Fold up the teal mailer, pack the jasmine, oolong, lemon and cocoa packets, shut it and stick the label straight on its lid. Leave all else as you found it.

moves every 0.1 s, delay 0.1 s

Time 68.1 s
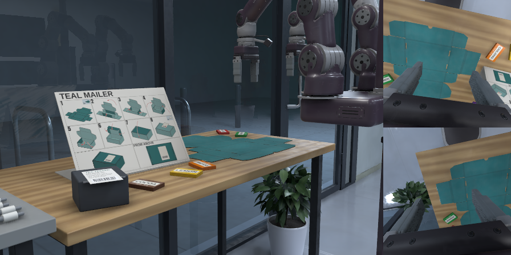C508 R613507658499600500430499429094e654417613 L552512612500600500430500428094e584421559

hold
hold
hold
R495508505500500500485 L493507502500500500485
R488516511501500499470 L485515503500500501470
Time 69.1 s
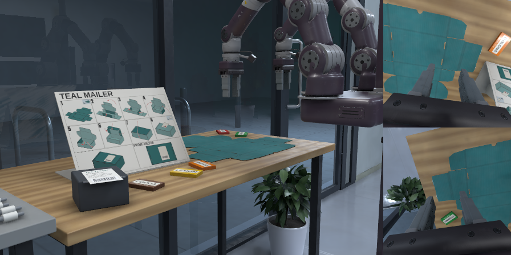C508 R597528673502600500430501429035e636427632 L532532617499600498430498428034e569432572

R474536524502500500485 L466532507500500502486
R473536525 L466533508
R473536526502500500488 L466534508500500502487
R474536525 L466533508
R474536525502499500495 L466533508500500502495
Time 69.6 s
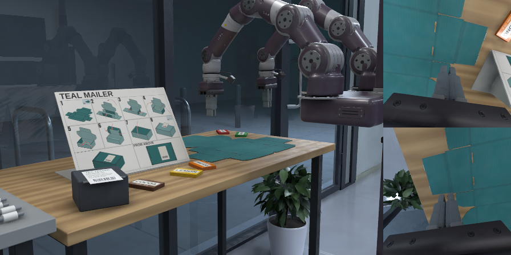C508 R584546686503600502430503429005e620445646 L515548621498600497430497428004e554449582

R474536525 L467534507
R475537524502500500500 L469535507500500502500
R479541520 L473538507
R483543516 L479540505500500501500
R490537509 L489534502
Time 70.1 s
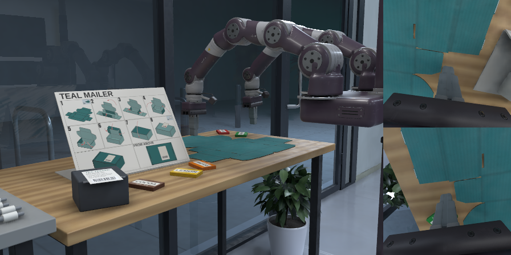C508 R571570698505600502430505429000e610471656 L499571625498600495430495428000e543472588

R497527503 L497525501
R500514500 L500513500
L501503499
R501499499
hold
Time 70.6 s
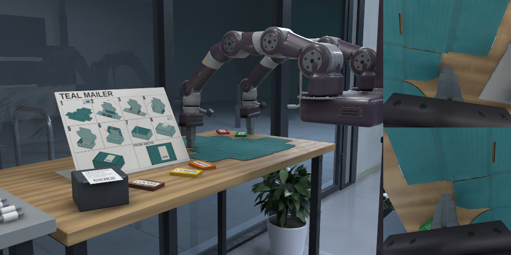C508 R570576699504600504430505429000e608478657 L498576625497600496430495428000e542478589

hold
hold
hold
R501498499 L501498499
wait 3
R501506499 L502507498
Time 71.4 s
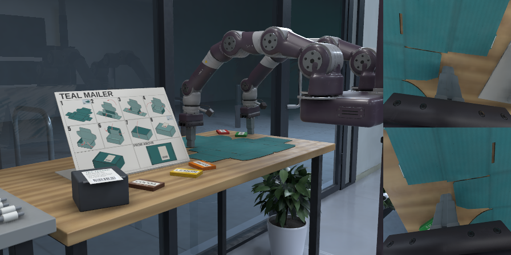C508 R570575699504600504430505429000e608477657 L498576625497600496430495428000e542478589

R502513499 L503513497
R501513499 L503513498
R500509499 L502509500
L501504500
R501500499
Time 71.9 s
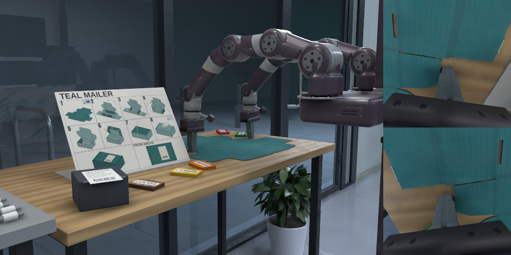C508 R571581698504600504430505429000e608482658 L499582625497600496430495428000e541482589

hold
hold
R499500498 L502500501
R497500496 L503500503
R496500495 L504500504
R497499496 L505499504
